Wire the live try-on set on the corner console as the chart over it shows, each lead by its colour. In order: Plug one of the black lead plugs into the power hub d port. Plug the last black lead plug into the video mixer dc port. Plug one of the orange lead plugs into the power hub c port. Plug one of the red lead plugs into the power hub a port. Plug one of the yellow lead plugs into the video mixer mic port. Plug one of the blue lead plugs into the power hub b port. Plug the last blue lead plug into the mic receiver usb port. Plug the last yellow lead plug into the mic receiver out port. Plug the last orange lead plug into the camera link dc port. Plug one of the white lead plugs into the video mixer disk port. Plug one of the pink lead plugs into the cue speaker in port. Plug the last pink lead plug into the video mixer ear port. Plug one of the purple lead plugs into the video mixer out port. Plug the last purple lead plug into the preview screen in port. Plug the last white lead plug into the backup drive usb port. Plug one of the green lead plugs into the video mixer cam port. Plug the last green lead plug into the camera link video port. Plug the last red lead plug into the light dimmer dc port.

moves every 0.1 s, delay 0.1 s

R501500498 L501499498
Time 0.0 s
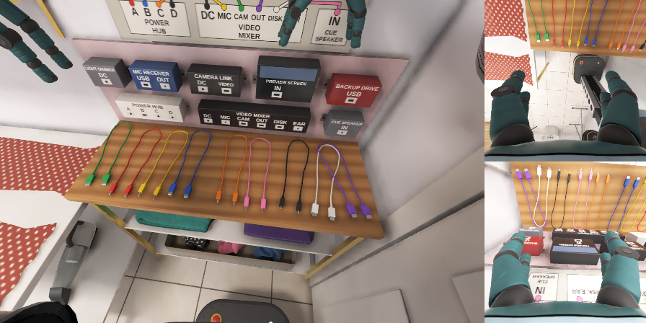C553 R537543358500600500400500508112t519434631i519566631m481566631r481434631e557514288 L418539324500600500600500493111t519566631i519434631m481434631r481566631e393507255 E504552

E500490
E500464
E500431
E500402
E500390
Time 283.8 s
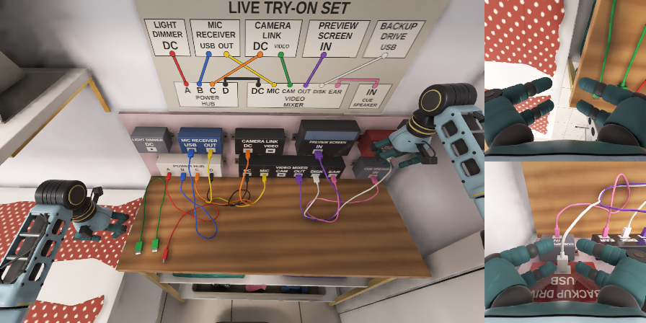C549 R608617348501600507400501503026t519479609i519521609m481521609r481479609e608583272 L400657315501600500599499516030t519524610i519477609m481477609r481524609e401610238 E500549

R472492452505521503500e528491457 L492507500
R471501457504530505500e520495462
R472505464503535507500e513499469
R475507470503538509500
R477507474503540510500
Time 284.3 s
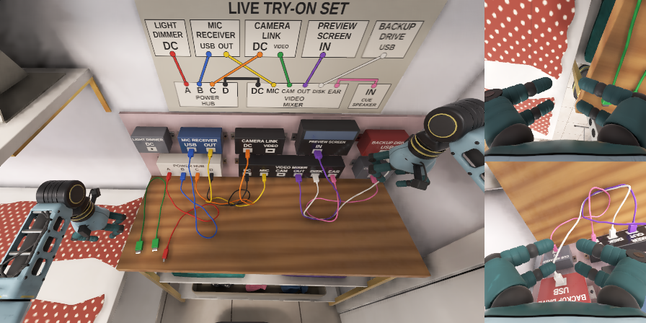C549 R597615332501599515407496537026t519479610i519521609m481521609r481479609e618581255 L396660317500600499598500518030t519524610i519477609m481477609r481524609e400609241 E500549

R479507476504540512500
R481507477504540513500
R483507478502539514500
R485507480500539515500
R487508482501538516500e492521477
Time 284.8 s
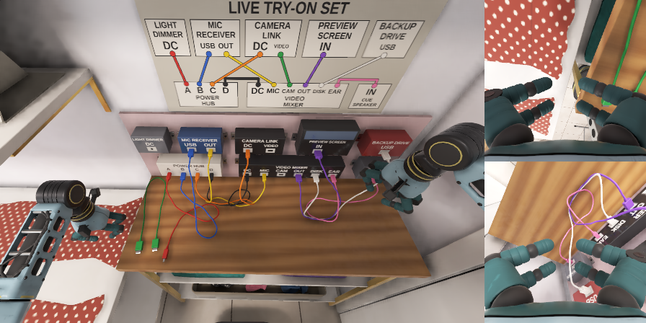C549 R589618323495598521444480580026t519479610i519521609m481521609r481479609e620583244 L396660317500600499598500518030t519524610i519477609m481477609r481524609e400609241 E500549

R488509483503538516500e487526472
R490509483503538516500e484529470
R491510483501538516500
R493511484498538516500
R494512485495538516500
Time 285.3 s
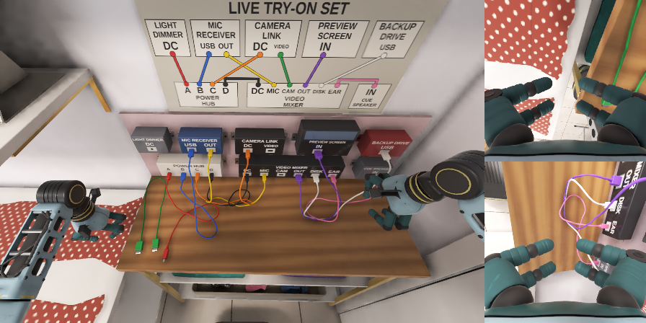C549 R584622317486595529500470596026t519479610i519521609m481521609r481479609e615593233 L396660317500600499598500518030t519524610i519477609m481477609r481524609e400609241 E500549

R495513485494538515500
R495514485493538515500
R496515485494539513500
R496515485494539512500
R496517485495539511500
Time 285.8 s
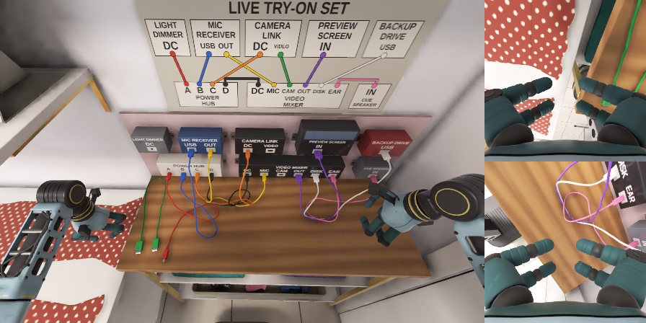C549 R581628311482594531556484581026t519479610i519521609m481521609r481479609e607602225 L396660317500600499598500518030t519524610i519477609m481477609r481524609e400609241 E500549

R497519484495540509500
R497522484495540508500
R497524484495540506500
R497528484496540504500
R497530485497539503500
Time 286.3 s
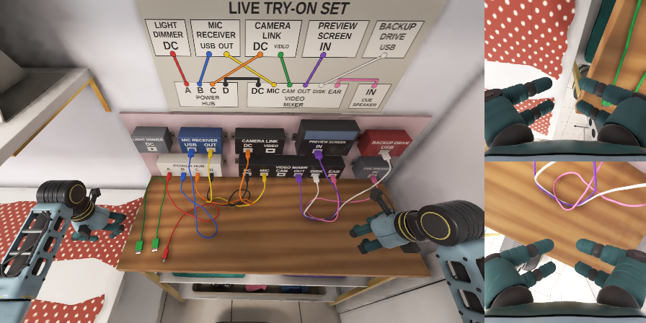C549 R580636305489594532592498538026t519479610i519521609m481521609r481479609e595609216 L396660317500600499598500518030t519524610i519477609m481477609r481524609e400609241 E500549

R497530488499534502500
R497528491501527501500
R498519495502517500500
hold
hold
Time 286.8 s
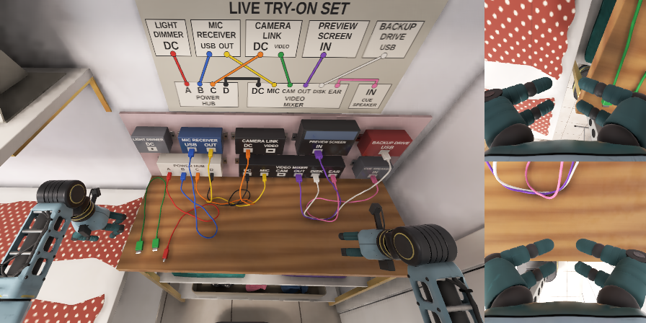C549 R579647302500594534600501498026t519479610i519521609m481521609r481479609e583613209 L396660317500600499598500518030t519524610i519477609m481477609r481524609e401609242 E500549

hold
hold
hold
B500499500
B500492500
R501500499 B500478500
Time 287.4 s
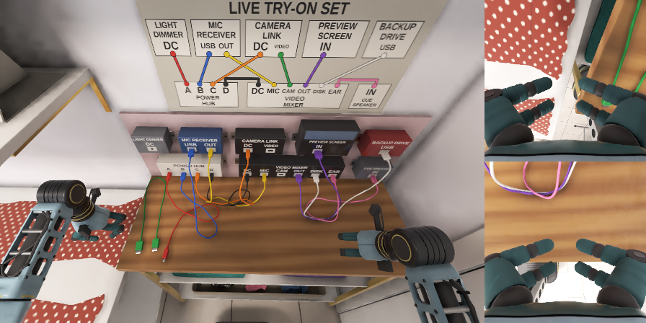C549 R580648302501594535600500497026t519479610i519521609m481521609r481479609e582613208 L397661317500600499598500518030t519524610i519477609m481477609r481524609e401609241 E500549

B500463500
B499452500
B499447500
B499447501
B500452501
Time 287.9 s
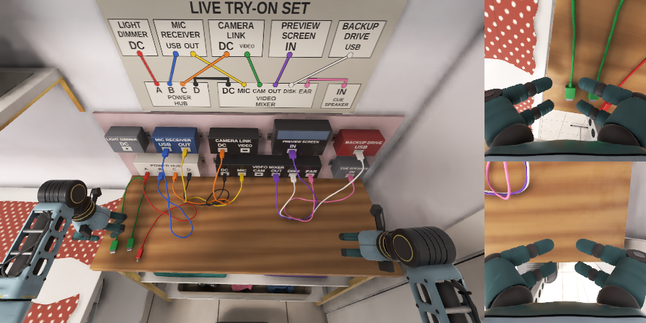C549 R580648302501594535600501497026t519479610i519521609m481521609r481479609e578613208 L396660317500600499598501518030t519524610i519477609m481477609r481524609e397609242 E500549

B500463500
B500478500
L496501499500500499500
hold
hold
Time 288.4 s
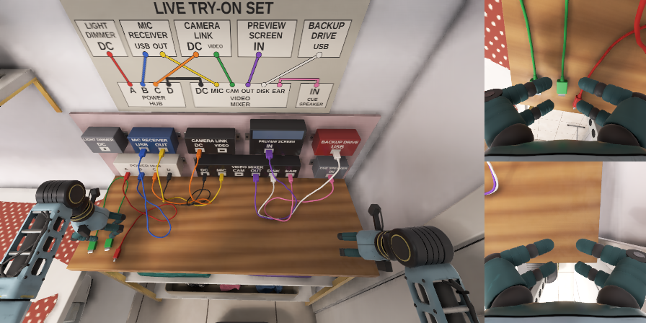C549 R578648302501594535600501497026t519479610i519521609m481521609r481479609e580613208 L395660317500600499598500518030t519524610i519477609m481477609r481524609e399609241 E500549

L500500499
hold
hold
hold
hold
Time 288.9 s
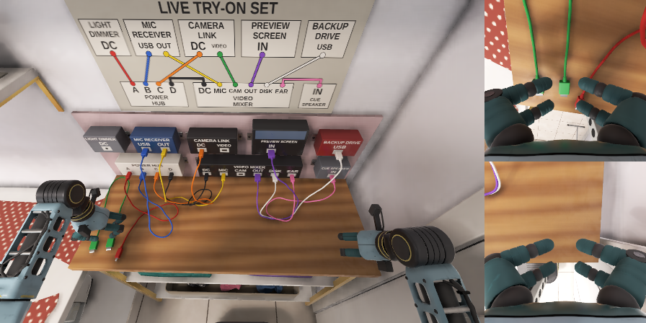C549 R579648302501594535600500497026t519479610i519521609m481521609r481479609e581613208 L396660317500600499598500518030t519524610i519477609m481477609r481524609e400609241 E500549

hold
L499512501500503500500
L499523503500505500500
L499526503
L500521501
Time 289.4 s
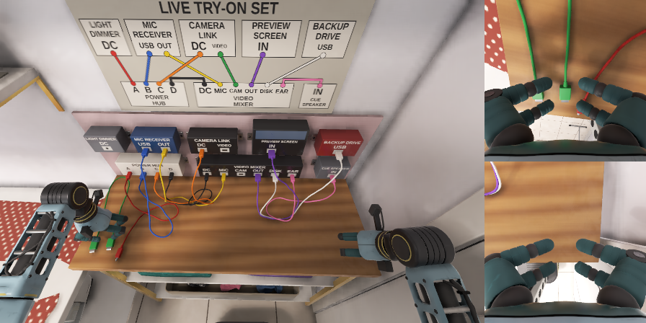C549 R580648302501594535600500497026t519479610i519521609m481521609r481479609e582613208 L396665318501600498599500515030t519524610i519477609m481477609r481524609e401610242 E500549

L500516500
L500512499
L501508499
hold
hold
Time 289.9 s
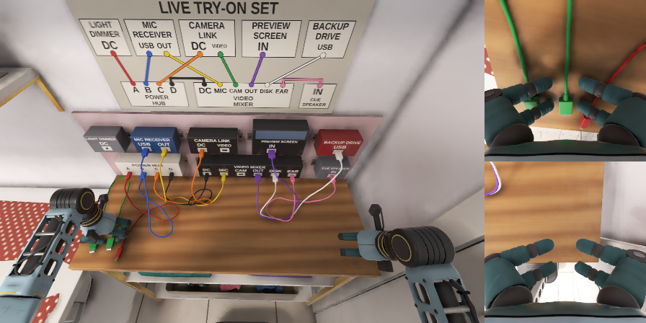C549 R579648302501594535600500497026t519479610i519521609m481521609r481479609e582613208 L396671318500600498599500513030t519523609i519477609m481477609r481524609e402610243 E500549

hold
L500502499t500495500i500505500m500505500r500495500
hold
L500503499t500495500i500505500m500505500r500495500
Lt500495500i500505500m500505500r500495500
Lt500495500i500504500m500505500r500495500
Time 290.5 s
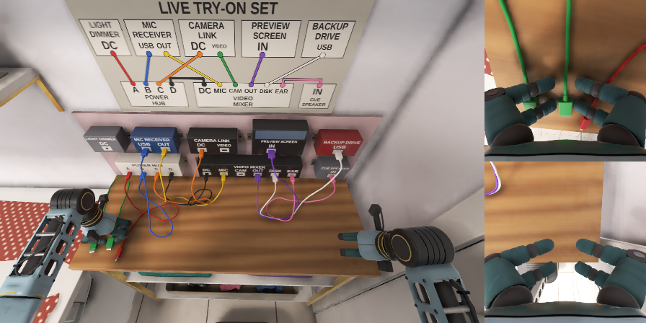C549 R579648302501594535600500497026t519479610i519521609m481521609r481479609e581613208 L396671318500600499599500513021t519518609i519481609m481481609r481519609e402610243 E500549

Li500504500m500505500r500495500
L500501499t500496501i500504501m500499501r500501501
Lt500496501i500504501m500499500r500501500
L500500499t500496500i500504500
L499499498t500495500i500505500
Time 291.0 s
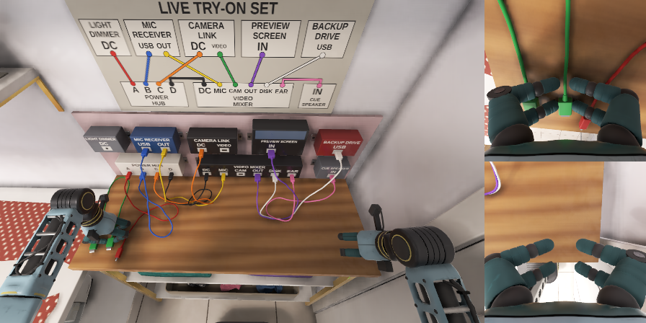C549 R579648302501594535600500497026t519479610i519521609m481521609r481479609e581613208 L396671318500600499599500513008t519511609i519487609m481483609r481517609e402611243 E500549

L499498498t500495500i500505500
L500495499t500495500
L501491499500501500500t500495500i500505500
L501486499500502500500t500495500i500505500
L503477498500508500500i500506499
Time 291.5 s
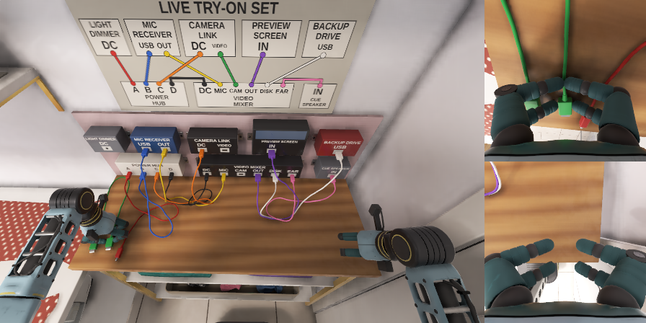C549 R580648302501594534600500497026t519479610i519521609m481521609r481479609e582613208 L396670318500600498599500513000t519506610i519491610m481483609r481518609e402610243 E500549

L505467497500514500500t500495496i500507495m500506497r500494497
L510456494500521500500t500491492i500513489m500513493r500487493
L516449491500526500500t500488488i500517483m500517488r500483488
L524446489501530499500i500517485r500485489e481485493
L531448488503532497500t500489490m500515489e474477492
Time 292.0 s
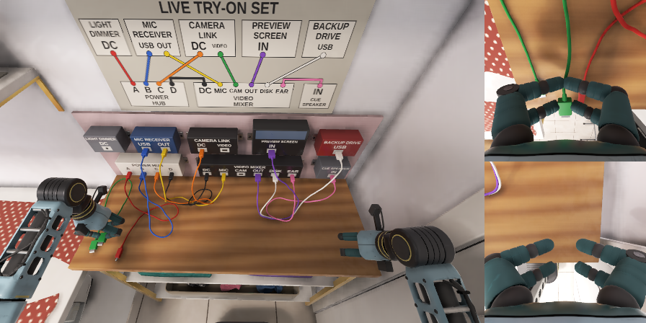C549 R580648302501594534600500497026t519479610i519521609m481521609r481479609e582613208 L399656317500600499600500492000t519504610i519492610m481485608r481515608e398607241 E500549

L538453489505533496500i500516486e469470493
L544459490506534495500e475473496
L549466491507535495500e485483500
L552471492507535496500
L554478493508535497500
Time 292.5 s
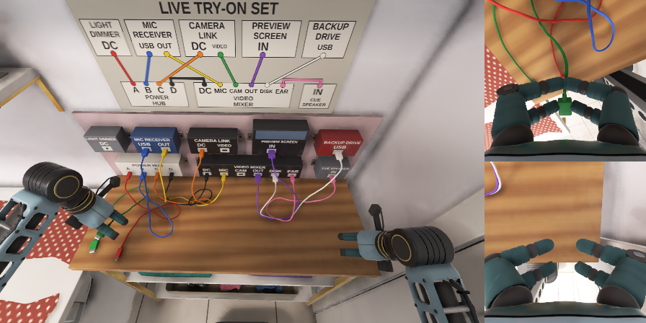C549 R580648302501594535600500497026t519479610i519521609m481521609r481479609e582613208 L414637313504600506585500448000t519504609i519492610m481485608r481515608e388598239 E500549

L556483494509535498500
L556488494508535500500
L556493494506535502500
L555498494505535503500
L554501495505535504500
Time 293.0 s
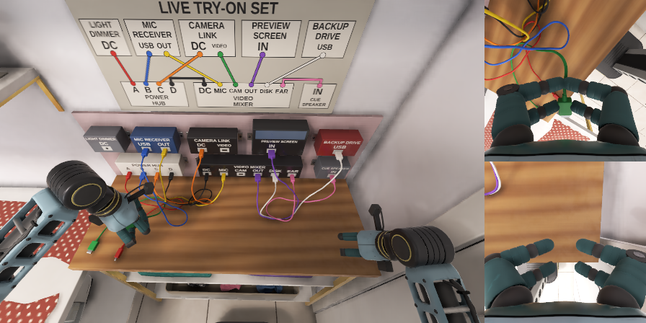C549 R579648302501594535600500497026t519479610i519521609m481521609r481479609e582613208 L437630310509599513550507414000t519504609i519492610m481485608r481515608e389598244 E500549

L553504495505536504500
L552506495505536505500
L552508495504536505500
L551510495504535505500
L550512496502535506500
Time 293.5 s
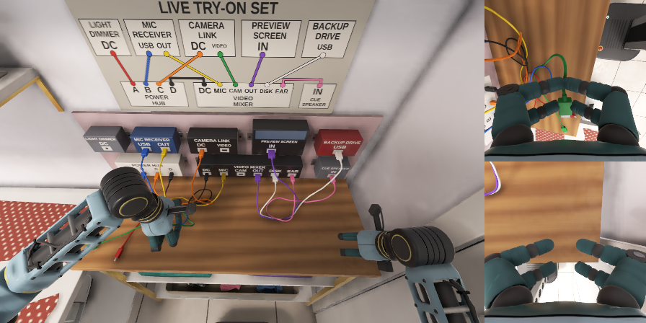C549 R579648302501594535600500497026t519479610i519521609m481521609r481479609e582613208 L458632308509598515501515401000t519504609i519492610m481485608r481515608e396603256 E500549

L548514497500535507500
L547515499501535507500t500490491
L546515501502535506500
L545516504500535506500
L543517508498535507500
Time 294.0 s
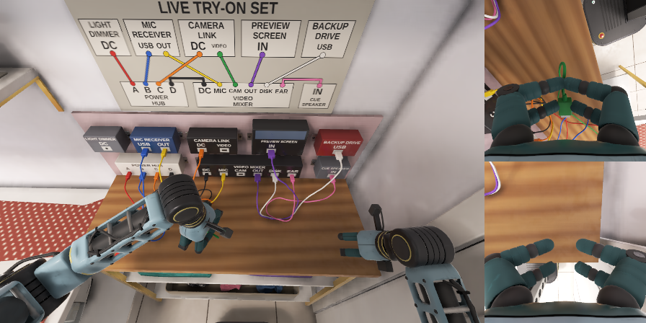C549 R579648302501594534600500497026t519479610i519521609m481521609r481479609e581613208 L478638308506599513452514414000t519504609i519492610m481485608r481515608e409606268 E500549

L540518515496535508500
L536518523495534507500
L529517532495534506500
L522515540496533504500
L515512546498533502500
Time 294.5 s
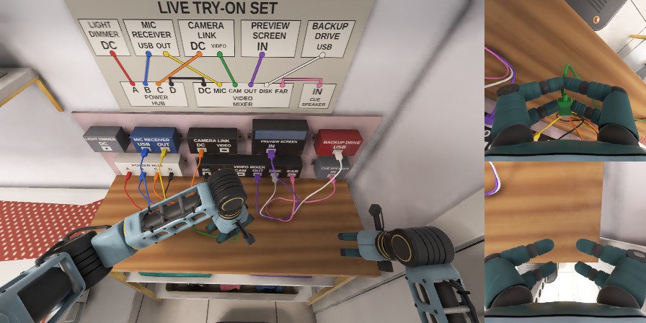C549 R579648301501594535600500497026t519479610i519521609m481521609r481479609e581613208 L494646314500600506415503448000t519504609i519493610m481485608r481515608e425604281 E500549

L509510551500532501500
L504507554501530500500
L501506554501527499500
L500504548501521499500
L499502541501514499500
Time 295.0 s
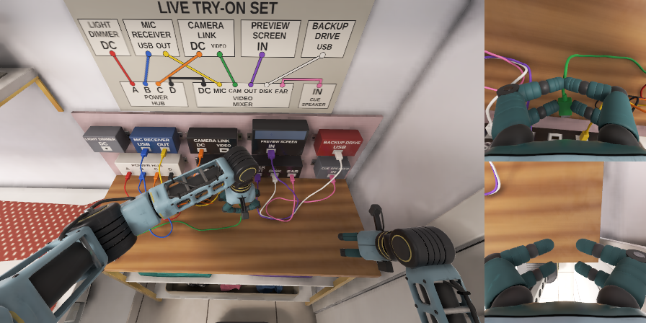C549 R579648301501594535600500497026t519479610i519521609m481521609r481479609e581613207 L499651335498600504400499490000t519504609i519493610m481485608r481515608e436596290 E500549

L499500530
L499500520501503499500
L499500510
hold
L499499501
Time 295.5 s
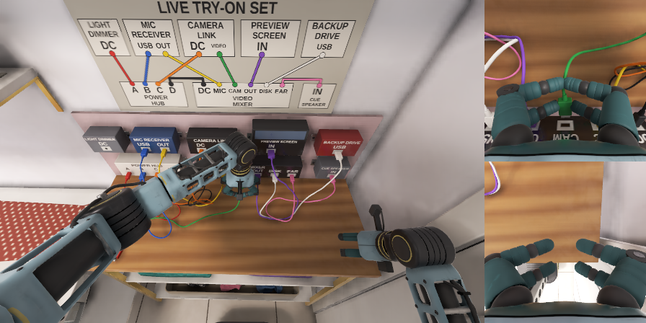C549 R579648301501594535600500497026t519479610i519521609m481521609r481479609e581613207 L499652347499600504400499503000t519504609i519492610m481485608r481515608e443591294 E500549

hold
hold
hold
hold
hold
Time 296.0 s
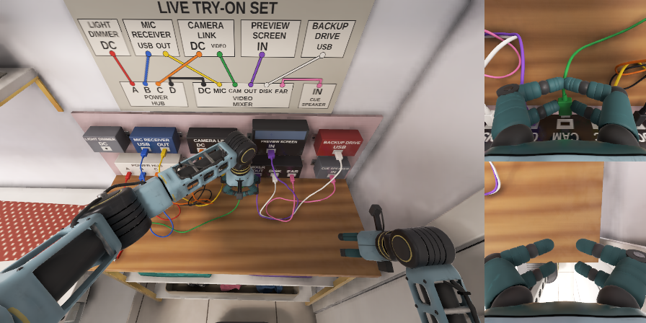C549 R579648301501594535600500497026t519479610i519521609m481521609r481479609e581613207 L499652348500600504400500503000t519504609i519492610m481485608r481515608e443590294 E500549

L498499499
hold
hold
hold
L499500502501501499500
L499500505
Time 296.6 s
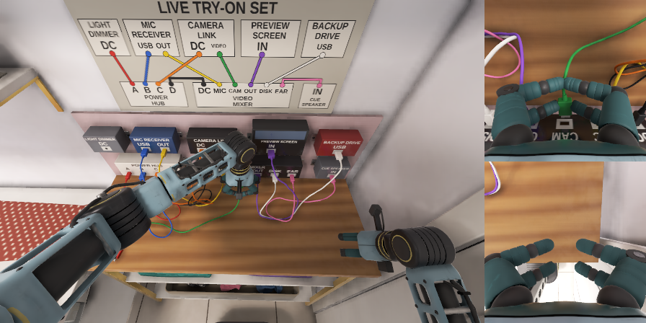C549 R579648301501594535600500497026t519479610i519521609m481521609r481479609e581613207 L499652348500600504400500503000t519504609i519492610m481485608r481515608e443590294 E500549

L499500507501502499500
L499499508500503500500
L499499507500502500500
L499499506
L499499506
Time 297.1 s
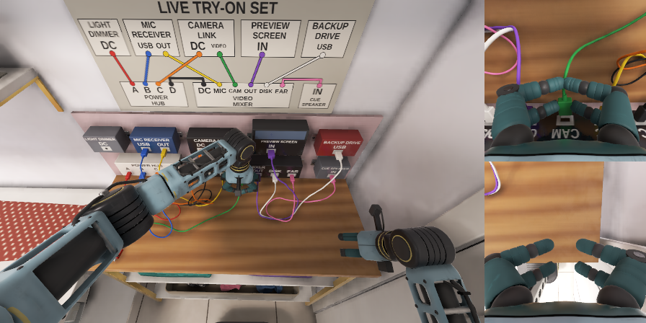C549 R579648301501594535600500497026t519479610i519521609m481521609r481479609e581613207 L499652351501600505400500506000t519504609i519492610m481485608r481515608e444589295 E500549

L499499506
L500499506
L500499505
L499500504
hold
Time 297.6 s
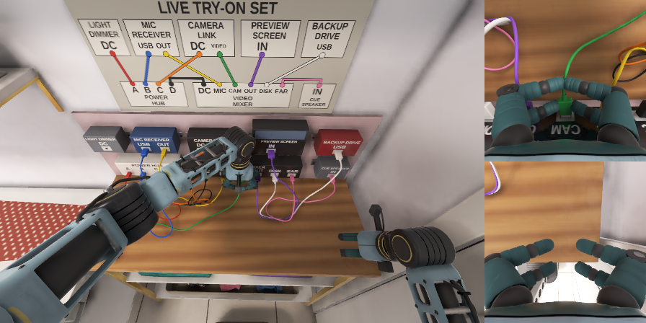C549 R579648301501594535600500497026t519479610i519521609m481521609r481479609e581613208 L499652354501600505400500506000t519504609i519492610m481485608r481515608e447588296 E500549

hold
hold
hold
L499500504
L499500506
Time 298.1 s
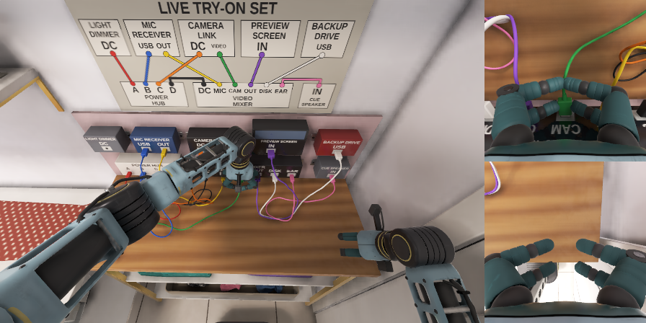C549 R579648302501594535600500497026t519479610i519521609m481521609r481479609e581613208 L499652354501600505400500506000t519504609i519492610m481485608r481515608e447588296 E500549

L499500508
L498501509
hold
hold
hold
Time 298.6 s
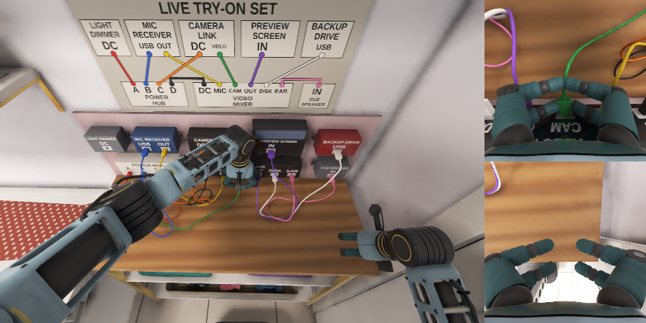C549 R579648302501594535600500497026t519479610i519521609m481521609r481479609e581613209 L499652356501600505400500506000t519504609i519492610m481485608r481515608e449587297 E500549

hold
L499500502
L499499498
L499499496
L499499495
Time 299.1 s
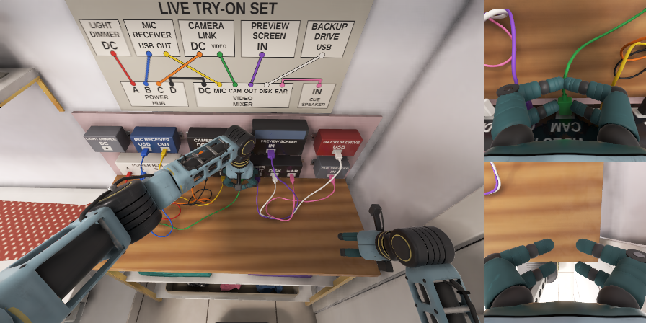C549 R579648302501594535600500497026t519479610i519521609m481521609r481479609e581613208 L499652356501600506400500506000t519504609i519492610m481485608r481515608e449587296 E500549

L499499495
hold
hold
hold
L499500499
L499500502
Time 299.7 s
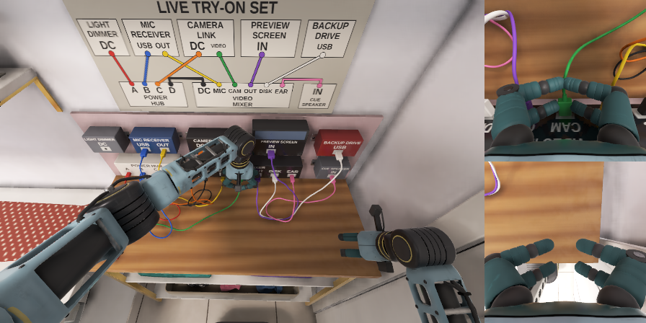C549 R579648301501594534600500497026t519479610i519521609m481521609r481479609e581613207 L499652354501600505400500506000t519504609i519492610m481485608r481515608e447587295 E500549

L499501504
L499501506
hold
hold
L499500502
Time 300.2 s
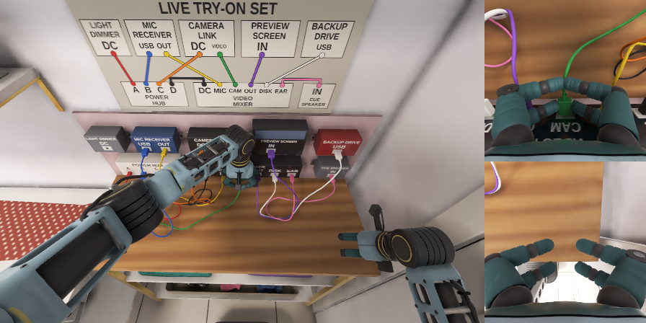C549 R579648302501594535600500497026t519479610i519521609m481521609r481479609e581613209 L499652356501600505400500506000t519504609i519492610m481485608r481515608e450587297 E500549

L498499499
hold
hold
hold
hold
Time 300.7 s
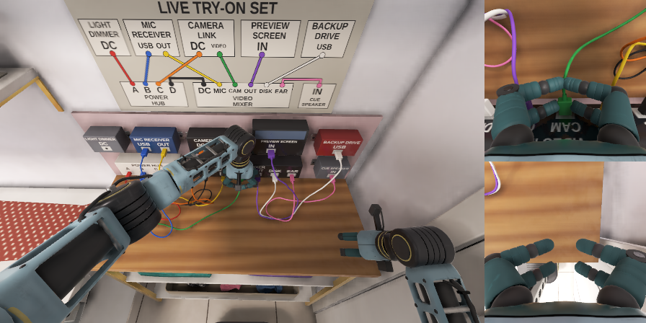C549 R579648302501594534600500497026t519479610i519521609m481521609r481479609e581613208 L499652355501600505400500506000t519504609i519492610m481485608r481515608e448587296 E500549

L499500499502500500500r500486490
L499500499504500500500t500497495i500509491m500510493r500491494
Lt500510499i500495497m500500498r500501499
L499498498t500517500i500485499m500493500r500508501
L498491496500500500500t500516501i500483501m500492501r500509501
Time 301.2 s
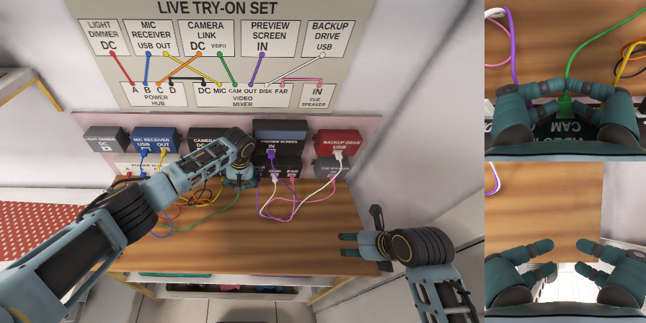C549 R579648301501594535600500497026t519479610i519521609m481521609r481479609e581613208 L499652355501600508400500506001t519509608i519491608m481484608r481516608e447588295 E500549

L499483491498500500500t500512501m500492501r500509501
L499474476497500500500i500494501m500496501r500504501
L499470459497499500500t500502500i500498500
L498476441497494500500r500499500
L497486430498488500500
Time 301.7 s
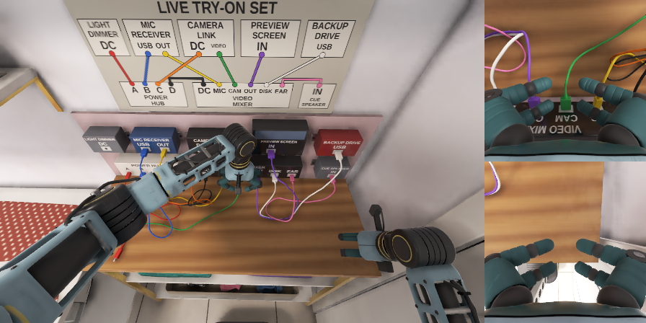C549 R579648301501594534600500497026t519479610i519521609m481521609r481479609e581613207 L499644346501600507400500506031t519524609i519476609m481476609r481524609e441589295 E500549

L495497425498481500500
L491503427498476500500
L480507434498473500500
L468509443498471500500
L456509456498469500500
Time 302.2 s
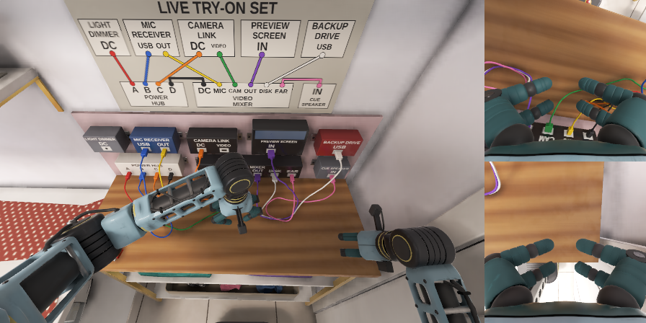C549 R579648301501594535600500497026t519479610i519521609m481521609r481479609e581613208 L495643318500600506403501477031t519524609i519476609m481476609r481524609e428600286 E500549

L448508467498468500500
L443505478498467500500
L441504486498466500500
L440503492499466500500
L439503496499465500500
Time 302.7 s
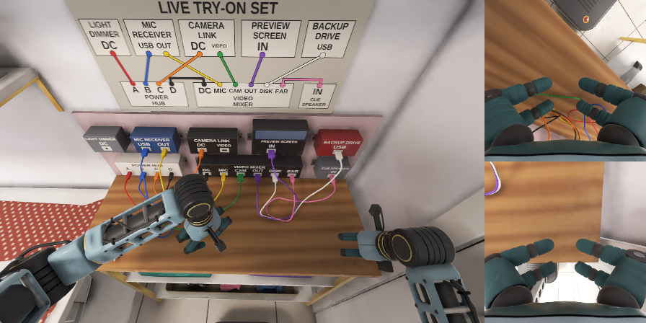C549 R579648301501594535600500497026t519479610i519521609m481521609r481479609e581613208 L474645308499600503424501435031t519524609i519476609m481476609r481524609e410604271 E500549

L439502498499465500500
L439502500499466500500
L439501502499466501500
L438501503499466501500
L437501504500466500500
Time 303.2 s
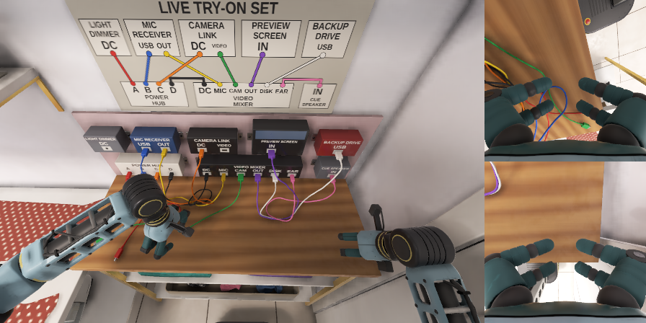C549 R579648302501594535600500497026t519479610i519521609m481521609r481479609e582613208 L448646308498600501464500407031t519524609i519476609m481476609r481524609e394599258 E500549

L436501505500467500500
L435502506500467500500
L434502507500468500500
L431503508500469501500
L430505510500470501500
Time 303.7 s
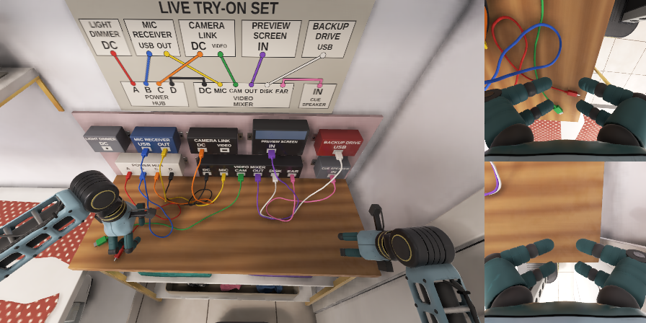C549 R580648302501594535600500497026t519479610i519521609m481521609r481479609e582613208 L422647311499600500511500401031t519524609i519476609m481476609r481524609e382588248 E500549

L429512512500472501500
L433519514501475500500
L449526514501480500500
L468529511501486501500
L486522507500492501500
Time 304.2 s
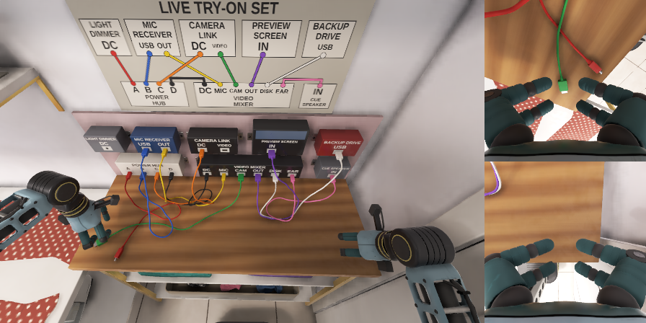C549 R580648302501594535600500497026t519479610i519521609m481521609r481479609e582613208 L395654317500600499546499411031t519524609i519476609m481476609r481524609e379582244 E500549

hold
hold
L501501499501500501500
L501500499
hold
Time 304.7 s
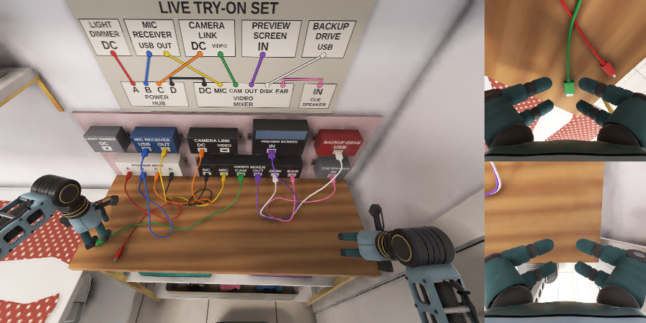C549 R580648302501594535600500497026t519479610i519521609m481521609r481479609e582613208 L393659318499600499551500414031t519524609i519476609m481476609r481524609e381586246 E500549

L502507499500497500500
L504522496500491501500
L505529495500489501500
L503527496
L502519498
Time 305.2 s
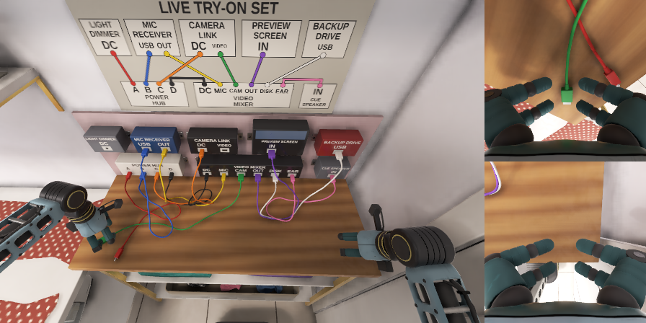C549 R580648302501594534600500497026t519479610i519521609m481521609r481479609e582613208 L394666318498600499558500418031t519524609i519476609m481476609r481524609e382589246 E500549

L501515499
L501511499
hold
hold
hold
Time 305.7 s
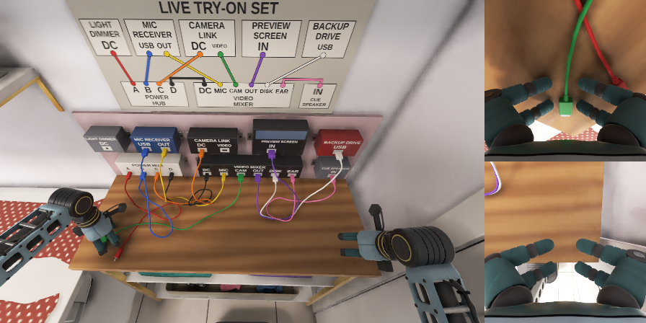C549 R580648302501594535600500497026t519479610i519521609m481521609r481479609e582613208 L394671318498600499559500419031t519523609i519476609m481476609r481524609e385592246 E500549

L500501499t500495500i500505500m500505500r500495500
L500502499
Lm500505500r500495500
Lt500496501i500504501m500505500r500495500
L501502498500500500500t500496501i500504501m500505500r500495500
Lt500496501i500504501m500505500r500495500
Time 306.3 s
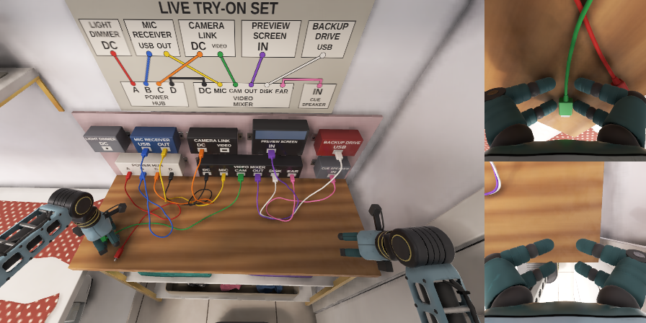C549 R579648302501594535600500497026t519479610i519521609m481521609r481479609e582613208 L394671318498600499559500419020t519518608i519481608m481481609r481518609e384592246 E500549

L500501499t500496501i500505501m500500499r500501500
L500500499t500495501i500505501m500499500r500501500
Lt500495500i500505500
L500499499t500495500i500505500
L500498499t500495500i500505500
